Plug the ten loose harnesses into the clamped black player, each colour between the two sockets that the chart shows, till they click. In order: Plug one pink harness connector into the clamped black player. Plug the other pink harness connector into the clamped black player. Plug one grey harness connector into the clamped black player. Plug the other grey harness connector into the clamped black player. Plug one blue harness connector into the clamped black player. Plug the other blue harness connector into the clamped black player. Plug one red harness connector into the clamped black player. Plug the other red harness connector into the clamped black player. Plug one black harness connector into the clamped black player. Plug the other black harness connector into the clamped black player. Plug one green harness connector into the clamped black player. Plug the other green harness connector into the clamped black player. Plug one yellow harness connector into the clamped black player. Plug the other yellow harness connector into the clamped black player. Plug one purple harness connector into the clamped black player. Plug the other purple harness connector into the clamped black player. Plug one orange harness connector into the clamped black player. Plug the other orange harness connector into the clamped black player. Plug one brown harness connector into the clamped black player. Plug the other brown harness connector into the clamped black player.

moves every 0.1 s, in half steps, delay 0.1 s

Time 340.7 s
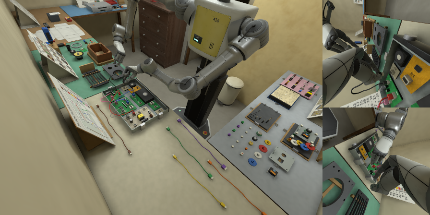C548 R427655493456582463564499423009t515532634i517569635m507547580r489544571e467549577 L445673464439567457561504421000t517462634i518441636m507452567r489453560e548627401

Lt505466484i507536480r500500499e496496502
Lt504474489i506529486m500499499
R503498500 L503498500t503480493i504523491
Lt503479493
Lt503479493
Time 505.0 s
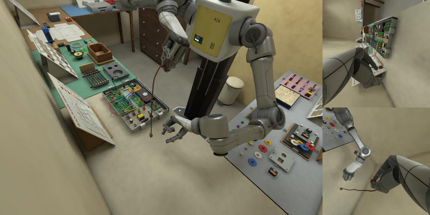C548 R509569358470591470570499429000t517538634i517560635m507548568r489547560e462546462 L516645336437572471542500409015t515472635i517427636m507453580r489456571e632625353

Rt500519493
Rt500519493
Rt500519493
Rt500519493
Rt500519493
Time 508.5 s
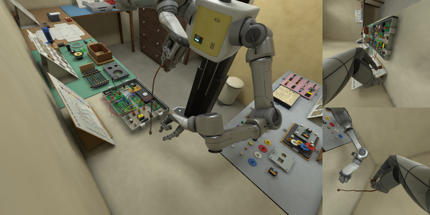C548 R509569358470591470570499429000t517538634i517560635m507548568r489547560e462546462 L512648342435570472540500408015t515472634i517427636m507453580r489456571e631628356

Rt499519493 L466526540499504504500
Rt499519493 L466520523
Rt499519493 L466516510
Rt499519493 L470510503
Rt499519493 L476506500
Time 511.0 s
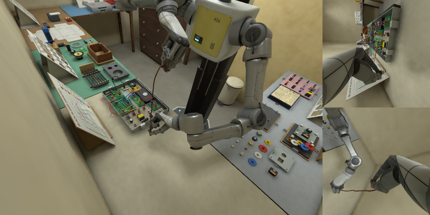C548 R509569358470591470570499429000t517538634i517560635m507548568r489547560e462546462 L498656349432568473538501407000t517460634i517439636m507453575r489456566e620633359

R493508510499500501500t498519493 L500496506t506459477m500500497r500499497
R483524522497500503500t498519493 L500494506499498501500t506459478m500500497r500499497
R469540537496502504500t498519493 L500492508500494503500t506459478m500500497r500499498
R458554546496502504500t498519493 L499490510501494501500t506459478i509542475m500499497
R450566555496502504500t499522491i504480491 L501488511500494500500t506459478r500498499
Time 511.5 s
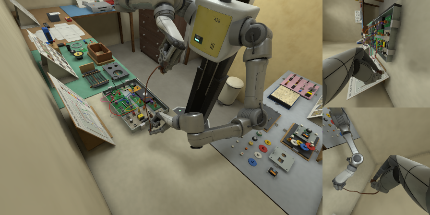C548 R506574361468589469570500428000t516538634i517560635m507548568r489547560e458550466 L498656349432567471540501408000t517459634i517438636m507453570r489455561e620634360

R446572559495502506500t500526489i505476489 L501488511500492500500t506459478
R445576561493502507500t500530486i503472486 L501488514501492501500t505459478
R445580561492502506500t501533484i503469483e471562579 L497488519500492503500t505459478
R445582561492504506500t502537481i506465480 L490490523500490503500t505459478
R446584559493504507500t503538480i507463478 L481492529501490501500t505459478
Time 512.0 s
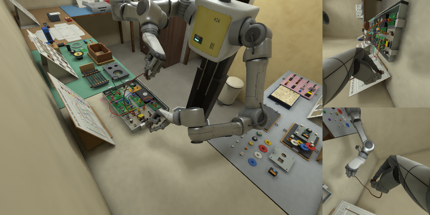C548 R491593376463586464568499427000t517539634i518561635m507548568r489547560e449565486 L498653352434567467546502411000t517459634i517438636m507452568r489453560e622634360

R449586556493504507500t502538480 L472494537501490501500t505459478
R449588553492504509500t503538480 L467496543500490503500t505459478
R451590553492502509500t501530486i506470485m500501499r500500499 L462496547500490503500t505459478
R451588553490502508500t499523491i504477490m500501498r500501498 L461496548500490500500t505459478
R451590553490504508500t498518494i503482493m500501499 L460496550501490501500t505459478
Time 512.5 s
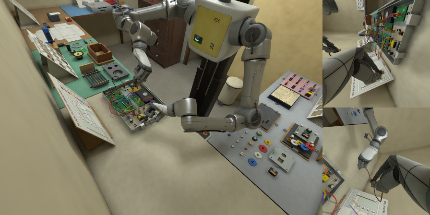C548 R477616389456580459566498425000t517539634i517561635m507549567r489547560e447584508 L490652361436566462554504416000t517459634i517438636m507452568r489453560e616637363

R451590553491504510500t499521492i504479491r499500500 L460498550500490503500t505459478
R455586549492504509500t500525489i505475488m500499501r500499501 L462504547500490503500t505459478
R458582546492504509500t500530487i505471486 L465512544501490501500t505459478
R462574541493502507500t500526489i504474488 L469530540501492501500t505459478
R468562535495502506500t500529487i505471486 L475548534499494501500t505459478
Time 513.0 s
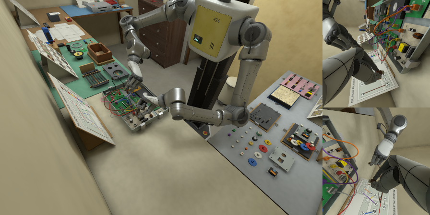C548 R464639402449573454564496423000t517539634i518561635m507549567r489547560e452601528 L479654373439566456562505422000t517459634i517438636m507452568r489453560e606642370

R476548527t500525489i504475488 L483562525t505459478
R484536518t499518493i503482492r500501500 L488568519t505459478
R491524510t499518493 L495564509t505460478
R497518506t498518493 L499554507t505460478
R500512503t499518493i502482493 L502538504t505459478
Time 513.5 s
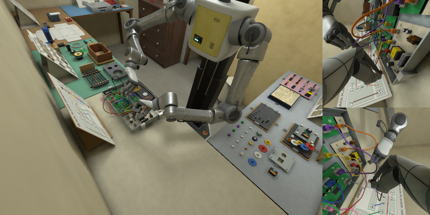C548 R457652409447571453564496423000t517539634i519561635m507548567r489547560e457607537 L474670379440566454564505423000t517459634i517438636m507452568r489453560e603647379

R501506501t499518494r500499500 L501524501t505460478
R503502500t502518494 L503512500t505460478
Rt502518494i502481492 Lt505460478
Rt502519493 Lt505460478
Rt502519493 Lt505460478
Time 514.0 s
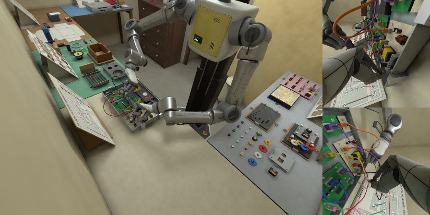C548 R457654409447571453563496423000t517539634i519561636m507548567r489546560e457608537 L474676379440566454564505423000t517459634i517438636m507452568r489453560e604648380

Rt502519493 Lt505460478
Rt502519493 Lt505460478
Rt502519493 Lt505460478
Rt502519493 Lt504460478i509543474
R503498500t502519493 Lt504460478
R504500498t502519493 L504498498t504460478
Rt502519493 Lt505460478
Rt502519493 Lt505460478
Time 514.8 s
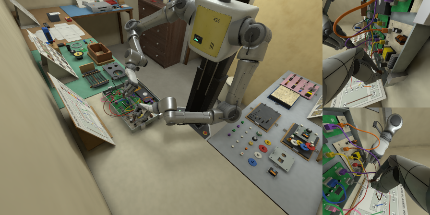C548 R457654409447571453563496423000t517539634i519561636m507548567r489546560e457609537 L474676379440566454564505423000t517459634i517438636m507452568r489453560e604648380

Rt502519493 Lt505460478
Rt502519493 Lt505460479
Rt502519493 L501500501t505460479
Rt502519493 L503506500501506501500t505460478
Rt502519493 L504510498503510503500t505460478
Rt502519493 L504510496t505460478e500488479
Rt502519493 L501508499t505460479e498492487
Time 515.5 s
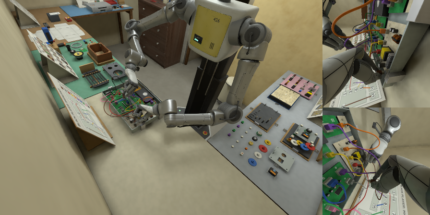C548 R457654409447571453563496423000t517539634i519561636m507548567r489546560e457609537 L474678379438565457561506421000t517459634i518438636m507452568r489453560e604647378

Rt502519493 L501506501499502501500t505460479e497498497
Rt502519493 L503506503t505460479
Rt502519493 L503508503t505460479
Rt502519493 L503510500t505460478
Rt502519493 L503512500t505460478
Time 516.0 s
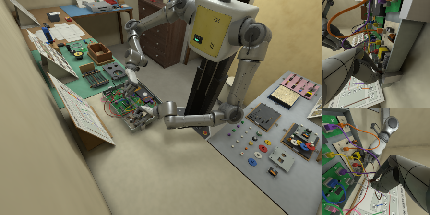C548 R457654409447571453563496423000t517539634i519561636m507548567r489546560e457609537 L474680379436565458560506420000t517459634i517438636m507452568r489453560e605647377

Rt502519493 L503514500501500499500t505460479
Rt502519493 Lt504460479
Rt502519493 Lt504460479
Rt502519493 Lt504460479
Rt502519493 Lt504460479
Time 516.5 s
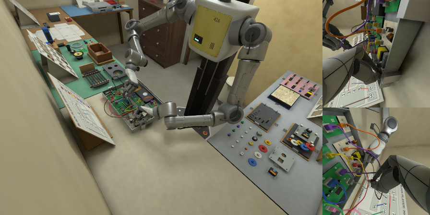C548 R457654409447571453563496423000t517539634i519561636m507548567r489546560e457609537 L474680378436565458560507420000t517459634i517438636m507452568r489453560e604647377

Rt502519493 L503510503t504460479
Rt502519493 L503514503t504460479
Rt502519493 L501518501t504460479
Rt502519493 L501518501t504460479
Rt502519493 L500512500t504460479
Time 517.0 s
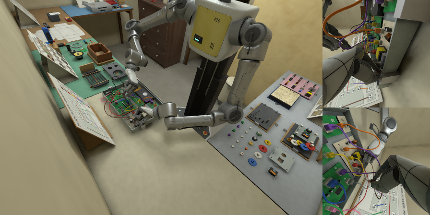C548 R457654409447571453563496423000t517539634i519561636m507548567r489546560e457609537 L474681379436565458560507420000t517459634i517438636m507452568r489453560e604647378

Rt502519493 L503514500t504460479
Rt502519493 L504512501t504460479
Rt502519493 Lt504460479
Rt502519493 L503512503t504460479
Rt502519493 Lt504460479
Rt502519493 Lt504460479
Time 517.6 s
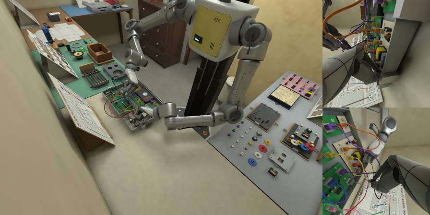C548 R457654409447571453563496423000t517539634i519561636m507548567r489546560e457609537 L474681379436565458560507420000t517459634i517438636m507452568r489453560e605647378

Rt502519493 Lt504460479
Rt502519493 L501504501t504460479
Rt502519493 L501500501t502472488i505530486
Rt502519493 L501500501t500493498i501508498
Rt502519493 Lt500501500i499500500
Rt502519493 Li499499500
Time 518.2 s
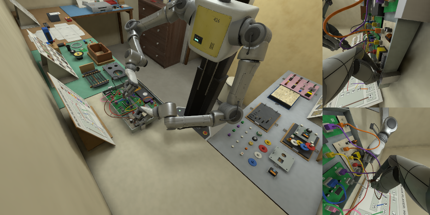C548 R457654409447571453563496423000t517539634i519561636m507548567r489546560e457609537 L474681379437565458560507420000t517461635i517437637m507452568r489453560e604647378

Rt502519493
Rt502519493 Lt500500499i500499499
R503498500t502519493 Lt500503499i500497499
Rt502519493 Lt499507500i500493499m500501504r500502504
Rt502519493 Lt498509500i499494500r500503507
Rt502519493 Lt498509500i499497500m500502505r500503507
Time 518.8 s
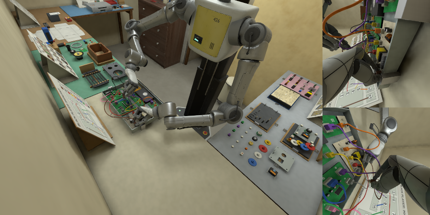C548 R457654409447571453563496423000t517539634i519561636m507548567r489546560e457609537 L474681379437565458560506420004t516463634i517433635m507452569r489454561e604647378

Rt502519493 Lt498509500m500500507r500501506
Rt502519493 Lt498510501r500500504
R503494500t502519493 L507496498i499496501m500499505r500500503
R504484498t502519493 L513492501t498511502
R507470498t502519493 L517482508i499496501m499500502
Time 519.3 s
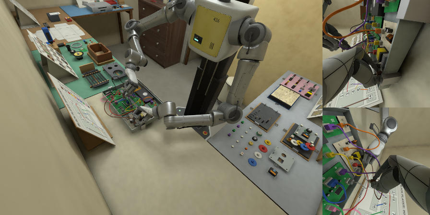C548 R457653409447571453563496423000t517539634i519561636m507548567r489546560e457608537 L474681379437565458560506420010t516468633i516431635m507453579r489456571e605647378

R514454499t502519493 L523462513t499507501i500499500
R526444502t502519493 L532442518i500501500m500500501
R544444502t502519493 L543430518501500499500t500497500
R564454501t502519493 L554430512503498494500t501494500e530492484
R585472502t502519493 L569444501504498490500t501494500
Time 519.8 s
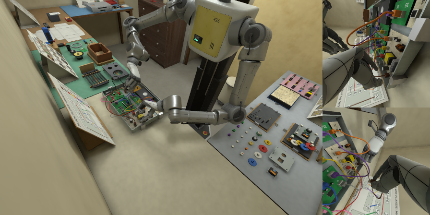C548 R462642409447571453563496423000t517539634i519561636m507548567r489546560e455604536 L481670383437565458560506420017t514474635i516430636m507453580r489456571e610648378

R599488501t502519493 L582458494506498487500
R610500501t502520493i502480491 L590468487508498485500
R615506502t502519493i502481492 L594474486508498483500
R615508502t502522492i504478491 L596478484508498483500
R609514502t503526489i505474488 L591478486508496483500
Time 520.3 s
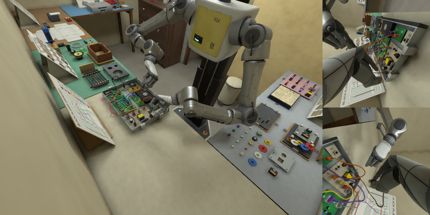C548 R488639409447571453563496423000t517538634i517561635m507548567r489546560e461616529 L502660381446574461562503422011t515469635i516430636m507453580r489456571e624644373

R595528503t503530487i505470485 L582480488506498484500e555472475
R575550504t504533485i505467482 L567484488505498488500e547474478
R550574502t503530487i505471485 L549488494
R530592503t502522492i504478491m500501499r500501499 L534492496501500496500
R516598504t502521492i504479491m500501500r500501500e544536532 L521494498
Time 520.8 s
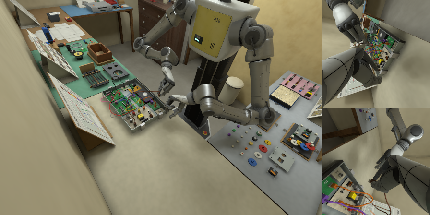C548 R510650410447571453563496423000t517539634i518560635m507548567r489546560e474634522 L522655378455581463564501423011t515469635i516430636m507453580r489456571e639639368

R507594504t502526489i505475488e537528531 L513496501
R503578503t503530487i506470485m500500501r500500501e531522526
R503560503t503533484i507467482e523518519
R500540503t503535483i507465481e516510512 L501498501
R500526503t502528488i505472486r500500499e509506508
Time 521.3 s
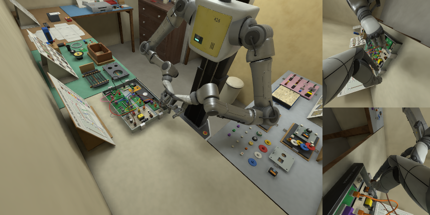C548 R512672410447571453563496423000t517539634i518560635m507549567r489547560e484642529 L526655378456582464563500423011t515469635i516430636m507453580r489456571e642637368

R499510501t501519493i504480491m500500499e503502503
Rt501518493i503481492e499500501
Rt501518493
Rt501519493i496482492m500500501r500500501
Rt502519493
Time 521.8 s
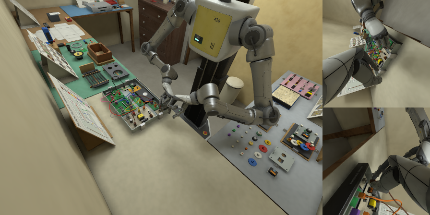C548 R512676410447571453563496423000t517538634i520560636m507549566r489547559e485643530 L526655377456582464563500423011t515469635i516430636m507453580r489456571e642637368

Rt501519493
Rt501520493
Rt501519493
R500500503t501520493 L500500503
Rt501520493
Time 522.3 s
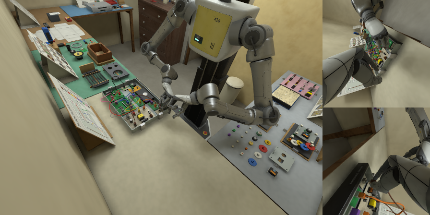C548 R512676410447571453563496423001t517538634i517560635m507549567r489547560e485643530 L526655377456582464563500423011t515469635i516430636m507453580r489456571e642637368

Rt501520493 L500498503
R500498503t501520493
Rt501520493 L500498503
Rt501520493
Rt501520493
R500502503499496499500t501520493
R500506503499492499500t500520493
R500508503500492500500t500520493
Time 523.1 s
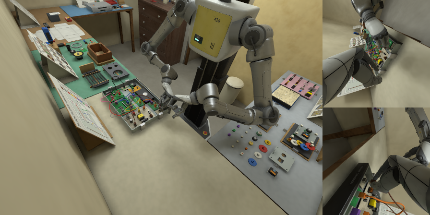C548 R512676410448571452564496423001t516538634i517560635m507549567r489547560e485642530 L525655378456582464563500423011t515469635i516430636m507453580r489456571e642637368

R500508503t500520493
R501508501t500520493
R501506501t500520493
R501506501t500520493
R500508503t500520493
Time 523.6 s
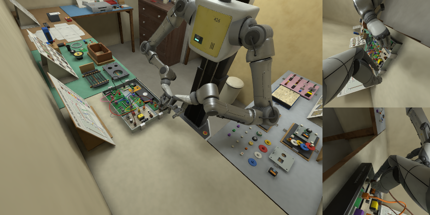C548 R512679410450571451567496426001t516538634i517560635m507549567r489547560e484642531 L525655378456582464563500423011t515469635i516430636m507453580r489456571e642637368

R499510501t500521493r500499500
R497512500t501525490i505477489
R497512500t501529488i505473487
Rt502533485i506469484
Rt503536482i507466481
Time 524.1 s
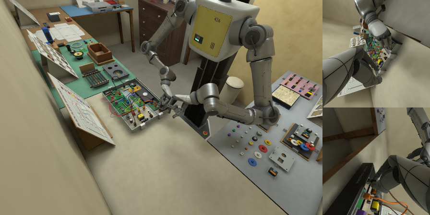C548 R512680410450570450567495426000t517538634i517560635m507549567r489546560e485642531 L526655378456582464563500423011t515469635i516430636m507453580r489456571e642637368

Rt503539480i507463478
Rt503539479i507462477
R497510500t503539480i508462477
R497514500t503539480
R496518499t503539480
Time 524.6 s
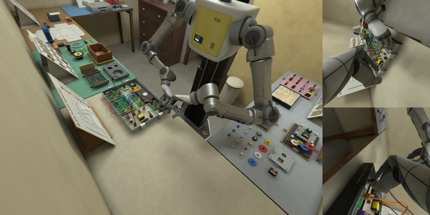C548 R512680410450570450567495426000t517539634i518560635m507549567r489546560e485642531 L526655378456582464563500423011t515469635i516430636m507453580r489456571e641637368

R494518497t503539480
R496512499t503539480
R497512500t503539480
Rt503539480
Rt503539480
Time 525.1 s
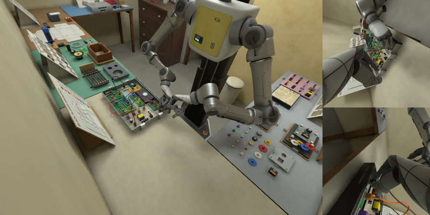C548 R512681410450570450567495426000t517539634i517560635m507549567r489546560e486642532 L526655378456582464563500423011t515469635i516430636m507453580r489456571e641637368

Rt502539480
Rt502539480
Rt502539480
R499506501t502539480
R499500501t501535483i507465480
R499500501t500517494i503483493
R500500503t500499500i499500500
Ri500501500
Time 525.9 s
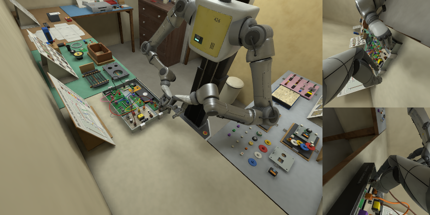C548 R512681410450571450567496426000t517539634i517561635m507549567r489546560e485642532 L525655378456582464563500423011t515469635i516430636m507453580r489456571e641637368

hold
Rt500500499i500500499
Rt500499500i500501500
Rt499495500i499505500m500499502r500499502
Rt499494500i499507499m500498507r500498505
Rt499496500i499505499m500499504r500497507
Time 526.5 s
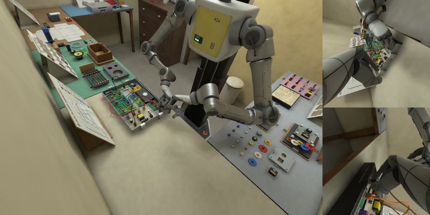C548 R512681410450571451567496426007t516534634i517566635m507548569r489546561e486642532 L525655378456582464563500423011t515469635i516430636m507453580r489456571e642637368

R501498501t500499500i500502500m500499507r500498507
R504492504m500500506r500500505
R510486509i500501501r500500504 L501496501
R518470516 L501490501
R524450522m499500502 L500482503
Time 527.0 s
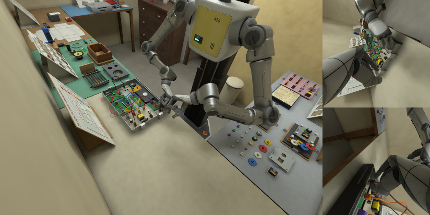C548 R514678412450571451567496426010t515532634i517570635m507547579r489543571e485642532 L526654378456582464563500423011t515469635i516430636m507453580r489456571e641637368

R514430523 L497476503
R497416524501500499500e454466494 L492470503
R473408521503502497500e437448491 L485468502
R451408518506502497500 L479468502
R431414516507502495500 L476468502499500501500
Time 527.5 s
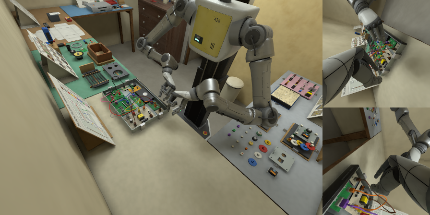C548 R512659417451572452566495425010t515532634i517570636m506547580r489543571e477636532 L523648378456582464563500423011t515469635i516430636m507453580r489456571e638636365

R417422516507502495500 L473466503
R407430518507502495500 L470464503
R402440519507504495500 L468462503
R400444517508504494500 L468462503499500501500
R403448517508502494500 L469462501
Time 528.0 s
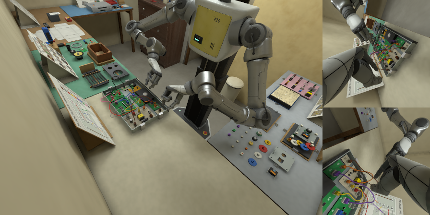C548 R488641421453577458565498424010t515532634i517570636m506547580r489543571e458610537 L515639378455581463563500423011t515469635i516430636m507453580r489456571e626634361

R416454515507502495500 L473468500
R434464513506502497500 L479474500
R459476509 L489482501
R483488504 L496490502
hold
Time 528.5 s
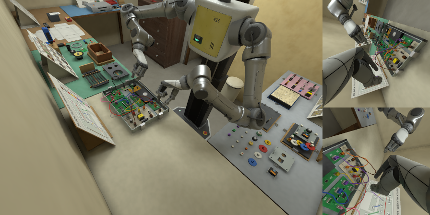C548 R471632424455581462564499423010t515532634i517570636m506547580r489543571e451587545 L509632378455581463563500423011t515469635i516430636m507453580r489456571e617632357

hold
hold
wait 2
R504500501 L503500500
hold
L503498500
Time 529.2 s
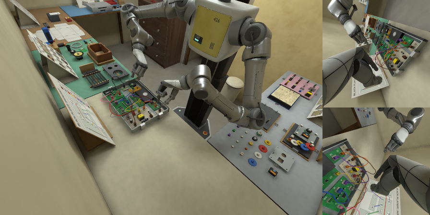C548 R471632424455581462564499423010t515532634i517570636m506547580r489543571e451587545 L509632377455581463563500423011t515469635i516430636m507453580r489456571e616632357

hold
hold
hold
hold
hold
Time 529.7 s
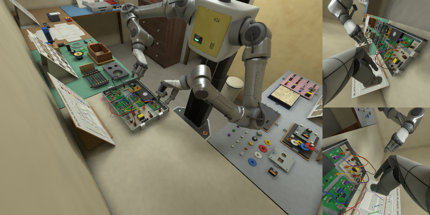C548 R471632424455581462564499423010t515532634i517570636m506547580r489543571e451587545 L509632377455581463563500423011t515469635i516430636m507453580r489456571e616632357

hold
hold
hold
hold
hold
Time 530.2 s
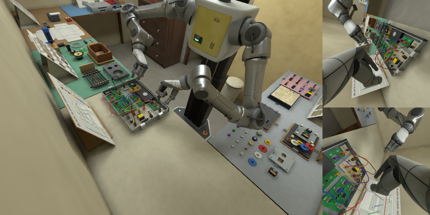C548 R471632424455581462564499423010t515532634i517570636m506547580r489543571e451587545 L509632377455581463563500423011t515469635i516430636m507453580r489456571e616632357

done
